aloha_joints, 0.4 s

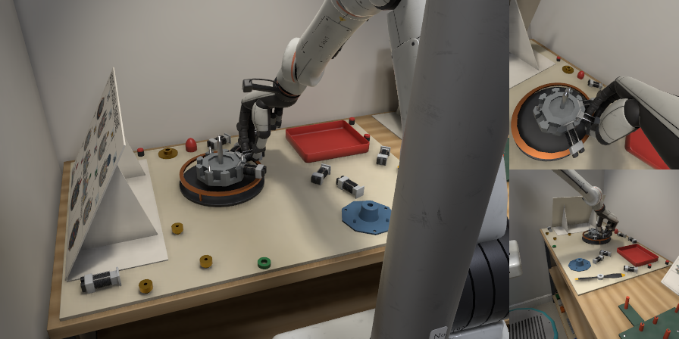R joints 3 25 104 35 23 -46, 713 51 83, -2 17 -99, 99 10 -1, 17, tips 21 46 176, 33 83 177, 9 86 178, -15 61 79, -31 60 72. Torso joints 508. Base. Camera -245 325 628, 82 -24 -52, -29 -96 -2
[0.053, 0.430, 1.814, 0.611, 0.410, -0.811, 0.13, 0.021, 0.046, 0.176, 0.033, 0.083, 0.177, 0.009, 0.086, 0.178, -0.015, 0.061, 0.079, -0.031, 0.060, 0.072, 0.508, 0.000, 0.000, 0.000]

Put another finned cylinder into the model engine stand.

[0.059, 0.450, 1.810, 0.656, 0.410, -0.847, 0.02, 0.023, 0.065, 0.170, 0.032, 0.077, 0.175, 0.008, 0.073, 0.172, -0.015, 0.060, 0.080, -0.031, 0.059, 0.073, 0.508, 0.000, 0.000, 0.000]
